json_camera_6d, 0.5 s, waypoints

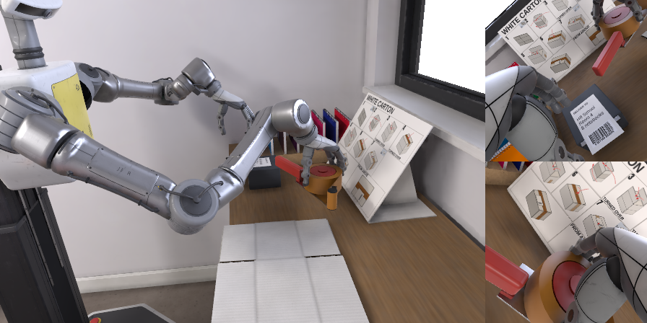R 223 40 1034, 8 92 39, 86 -26 44, 102, tips 9 -7 133, 26 111 134, 7 111 136, -11 109 132. L -23 -106 1228, 9 92 38, -99 6 9, 70, tips 12 -8 134, 25 -94 136, 6 -94 136, -11 -95 131. Base. Camera 1365, -9 -92 -38
{"right": {"position": [0.223, 0.040, 1.034], "rotation": [-0.505, -0.297, 0.810, 0.859, -0.258, 0.442], "gripper": 0.102, "thumb": [0.009, -0.007, 0.133], "index": [0.026, 0.111, 0.134], "middle": [0.007, 0.111, 0.136], "ring": [-0.011, 0.109, 0.132]}, "left": {"position": [-0.023, -0.106, 1.228], "rotation": [-0.055, 0.387, -0.921, -0.994, 0.062, 0.085], "gripper": 0.070, "thumb": [0.012, -0.008, 0.134], "index": [0.025, -0.094, 0.136], "middle": [0.006, -0.094, 0.136], "ring": [-0.011, -0.095, 0.131]}, "base": [0.000, 0.000, 0.000]}

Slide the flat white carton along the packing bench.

{"right": {"position": [0.243, -0.009, 1.180], "rotation": [-0.307, -0.336, 0.891, 0.948, -0.195, 0.253], "gripper": 0.087, "thumb": [0.003, 0.020, 0.134], "index": [0.023, 0.088, 0.138], "middle": [0.007, 0.093, 0.135], "ring": [-0.009, 0.101, 0.133]}, "left": {"position": [-0.024, -0.106, 1.229], "rotation": [-0.055, 0.387, -0.920, -0.994, 0.062, 0.085], "gripper": 0.069, "thumb": [0.012, -0.008, 0.134], "index": [0.025, -0.094, 0.136], "middle": [0.006, -0.094, 0.136], "ring": [-0.011, -0.095, 0.131]}, "base": [0.000, 0.000, 0.000]}
